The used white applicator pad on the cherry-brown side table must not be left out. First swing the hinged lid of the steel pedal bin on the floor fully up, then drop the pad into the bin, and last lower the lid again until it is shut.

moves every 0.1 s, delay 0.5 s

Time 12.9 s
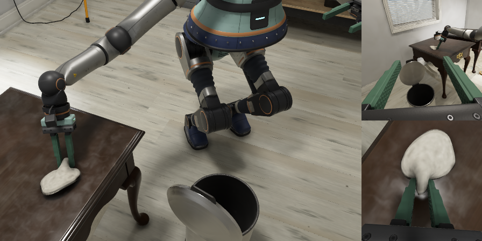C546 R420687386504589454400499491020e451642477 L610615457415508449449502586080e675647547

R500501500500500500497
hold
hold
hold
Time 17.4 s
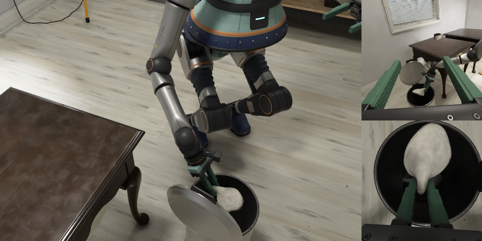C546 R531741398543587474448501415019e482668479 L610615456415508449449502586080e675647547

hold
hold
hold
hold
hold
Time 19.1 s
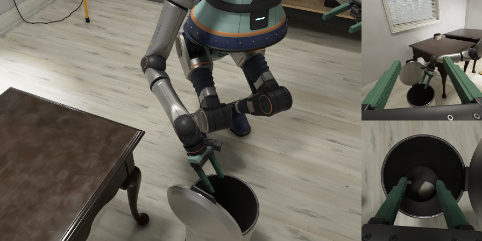C546 R530724397543586472446499416055e477667480 L610615456415508449449502586080e675647547

R491450478497503499500e500485479
R489453477497503500500
R484457473498503500500
R478463471498503499500
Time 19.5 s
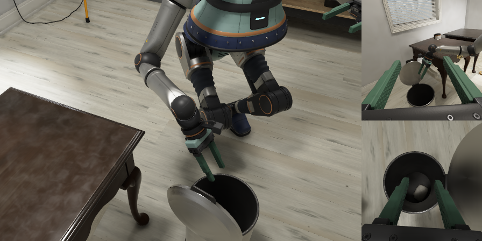C546 R528701391542585467442497418047e473662475 L610615456415508449449502586080e675647547

R471481473
R468496476499501500497
R475504483499500500497
R483504489e501498497
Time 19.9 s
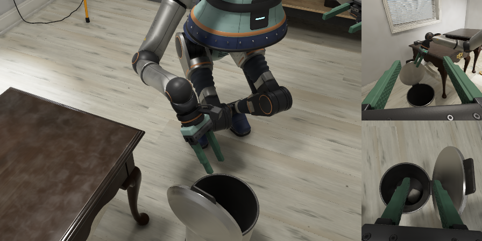C546 R524680381541583462438494421044e472655466 L610615456415508449449502586080e675647547

R492502495
hold
hold
hold
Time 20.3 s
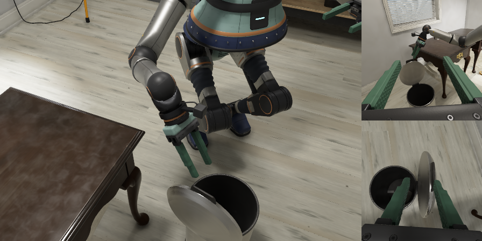C546 R513670370540582459436494424041e471648459 L610615456415508449449502586080e675647547

hold
hold
R502507496500500500496
R505514492500500500492
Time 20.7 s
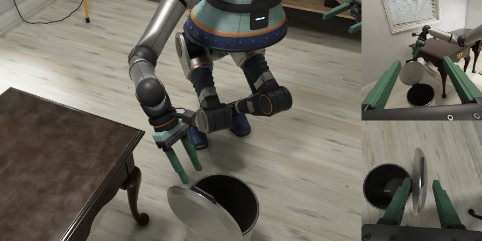C546 R508671367541582459436493423041e471647458 L610615456415508449449502586080e675647547

R507518491
R508517491499499500500
R507514493
R506509496500500500492
R506504503499499500500
R508501511497498500493
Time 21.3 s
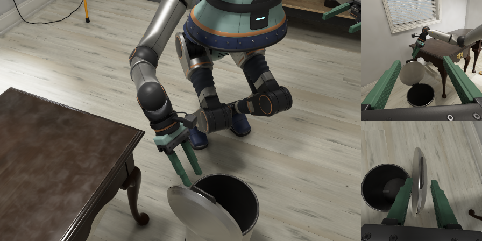C546 R509673366540582459436493423034e473648457 L610615456415508449449502586080e675647547

R511500519495496500500
R516501526494494501504
R520503531492492501500e490517528
R522505533490492501511
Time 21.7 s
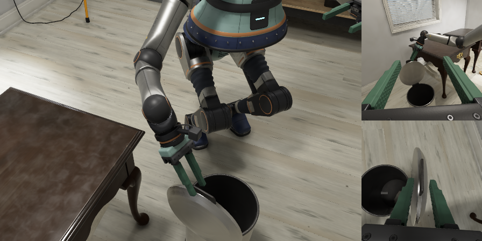C546 R512680363541581459437493423025e476648456 L610615456415508449449502586080e675647547

R521508532488493502500
R520509529487494503507
R518510526488494503500
R517511524490493503506
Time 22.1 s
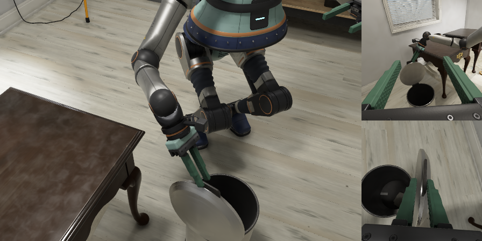C546 R517681370543579456442487420021e472653463 L610615456415508449449502586080e675647547

R515513521492492503500
R515515519493492503505
R515518518494491503500
R514521517494490503506
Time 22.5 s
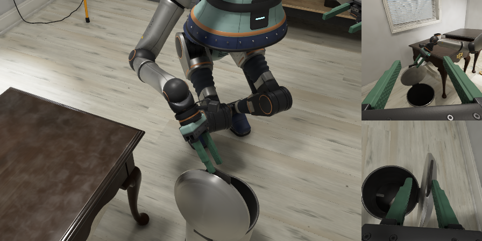C546 R527684384546572448452471417038e468660477 L610615456415508449449502586080e675647547

R513523515494489503500
R513523514494489504500
R512523514494489504500
R514524516493488505500
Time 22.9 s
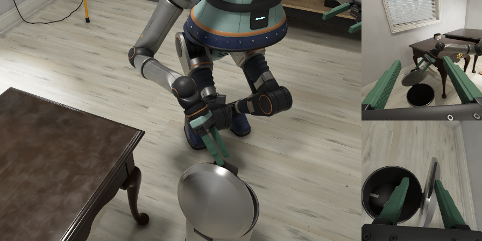C546 R534689393549567444463458417049e466663486 L610615456415508449449502586080e675647547

R514526517493487506500
R515528518492486507503
R514530516491486507500
R514532516491486508500
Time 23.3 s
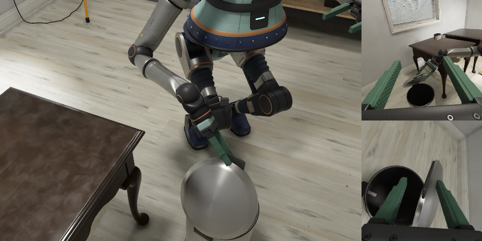C546 R540699400554564446478449417055e465664491 L610615456415508449449502586080e675647547

R513530514491487508500
R513529514490487508500
R512528514490487509500
R511528514490487509500
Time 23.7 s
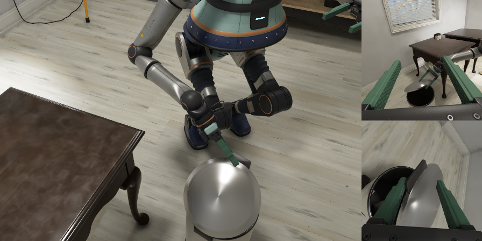C546 R546710407559564450499439421058e465664492 L610615456415508449449502586080e675647547

R509526511491488508500
R507522508492490507500
R505518505493493505500
R503515503495495503500
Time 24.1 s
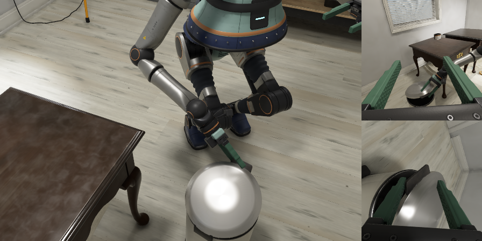C546 R552724414561564454522430432059e467665491 L610615456415508449449502586080e675647547

R502511502497497502500
R501508501498498502500
R501507501498498502500
R501505501498498501500
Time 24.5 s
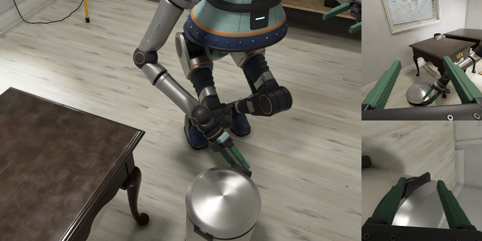C546 R555735419561565456542425449059e470666489 L610615456415508449449502586080e675647547

R501503500499498501500
R501503500
R500503500499499501500
R500503500
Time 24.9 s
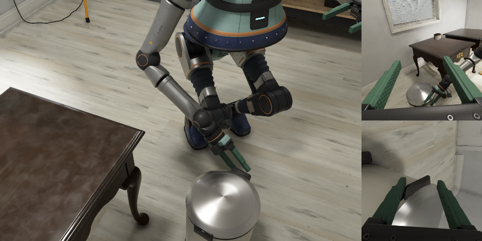C546 R556740420561565455548424456059e472667488 L610615456415508449449502586080e675647547

R500503500499499501500
R501503500499499501500
R501503500499499501500
R500503500499499501500
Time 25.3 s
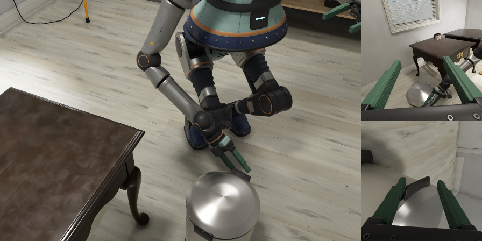C546 R556742420561565456550424458059e473667487 L610615456415508449449502586080e675647547

hold
hold
hold
R500501501
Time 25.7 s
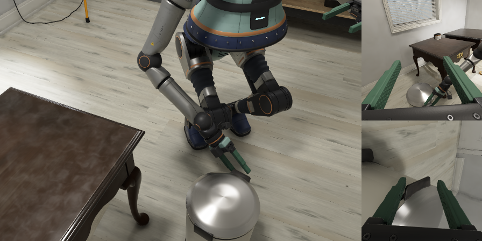C546 R556743420561565456552424460059e474668487 L610615456415508449449502586080e675647547

R499501502499499500495
R493496507
R484488513500500500500
R478478516501501500500
R476471514501501500513
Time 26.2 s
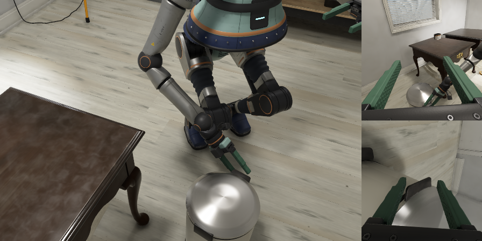C546 R556744420561565455553424461058e474668487 L610615456415508449449502586080e675647547

R476463506
R478458498500500500520
R481459495
R484464495499500499506
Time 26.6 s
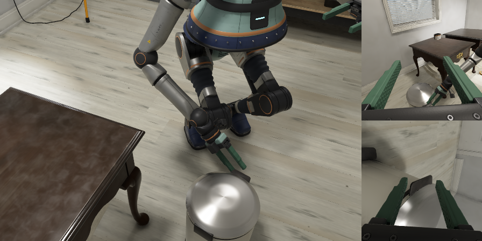C546 R552741424561565456553424462053e470666490 L610615456415508449449502586080e675647547

R489475496
R493484497
R497492499
hold
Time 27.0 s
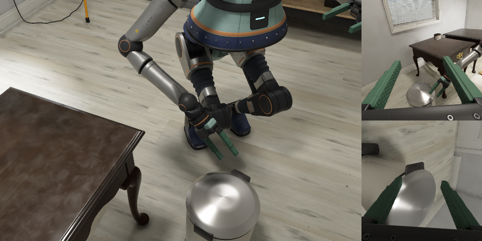C546 R542724426561566456553425461076e457658495 L610615456415508449449502586080e675647547

hold
hold
hold
hold
